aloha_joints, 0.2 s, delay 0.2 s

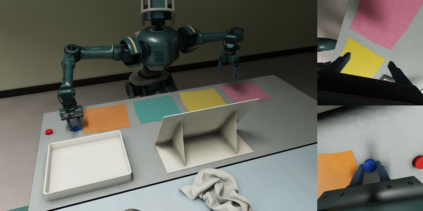R joints 69 111 -91 92 97 -70 -7, 218 -643 14, 0 1 -100, -25 -97 0, 36. L joints 97 59 -81 115 -80 102 -33, 399 250 170, -1 0 -100, 100 0 -1, 110. Torso joints 255. Base. Camera 1371 -813 807, -73 43 -53, 52 85 -2
[1.690, 1.033, -1.420, 2.009, -1.402, 1.779, -0.577, 1.00, 1.209, 1.944, -1.584, 1.604, 1.700, -1.223, -0.116, 0.33, 0.255, 0.000, 0.000, 0.000]

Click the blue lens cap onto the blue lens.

[1.692, 1.032, -1.420, 2.008, -1.401, 1.780, -0.577, 1.00, 1.241, 1.982, -1.455, 1.666, 1.688, -1.377, -0.071, 0.00, 0.255, 0.000, 0.000, 0.000]
